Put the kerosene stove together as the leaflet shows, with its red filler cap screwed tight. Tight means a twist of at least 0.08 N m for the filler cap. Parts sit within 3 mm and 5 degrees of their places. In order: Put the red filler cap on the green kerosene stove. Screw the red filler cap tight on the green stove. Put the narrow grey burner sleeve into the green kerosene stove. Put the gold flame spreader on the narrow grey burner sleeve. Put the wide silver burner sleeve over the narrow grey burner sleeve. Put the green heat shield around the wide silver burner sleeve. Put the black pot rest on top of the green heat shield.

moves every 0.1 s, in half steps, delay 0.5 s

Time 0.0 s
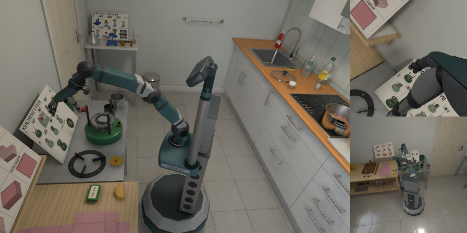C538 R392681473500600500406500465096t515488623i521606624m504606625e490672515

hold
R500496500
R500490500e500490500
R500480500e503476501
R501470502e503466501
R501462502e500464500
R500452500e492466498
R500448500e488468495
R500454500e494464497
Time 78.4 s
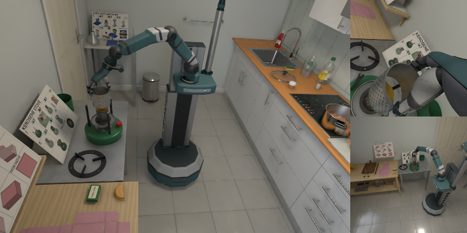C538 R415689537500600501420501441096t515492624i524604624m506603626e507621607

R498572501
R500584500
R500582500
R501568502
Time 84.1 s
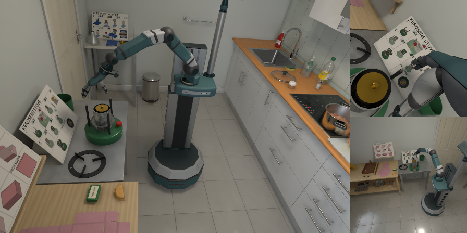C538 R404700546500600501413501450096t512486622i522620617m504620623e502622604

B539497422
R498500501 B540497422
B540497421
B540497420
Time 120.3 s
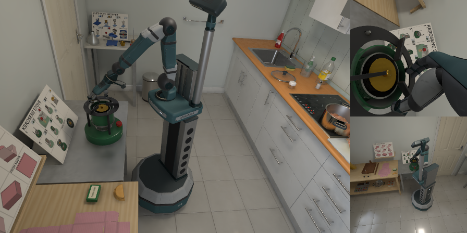C538 R409708544477594525427501431070t515504624i521589625m504589625e504601575

R515484505496506498500
hold
R501500502
hold
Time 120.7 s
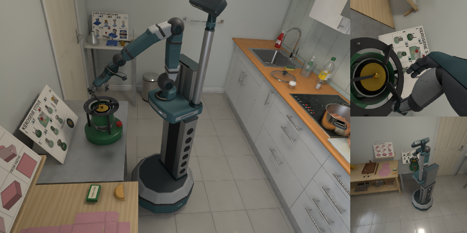C538 R412694545480595524425501434070t515504624i521589625m504589625e516601579

hold
hold
hold
R498500501
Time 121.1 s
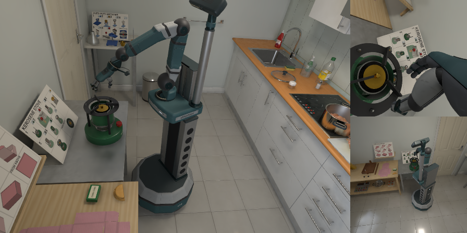C538 R416689546483596522422500438070t515504624i521589625m504589625e522602581

hold
hold
hold
hold
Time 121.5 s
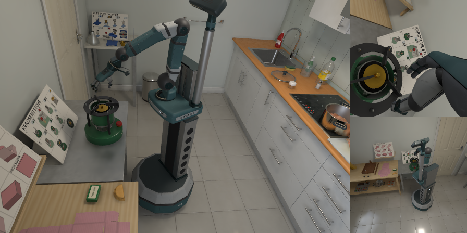C538 R416689546483596522422500438070t515504624i521589625m504589625e522602581

hold
hold
hold
hold
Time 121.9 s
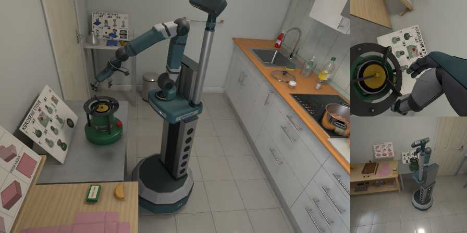C538 R416689546483596522422501438070t515504624i521589625m504589625e522602581

done
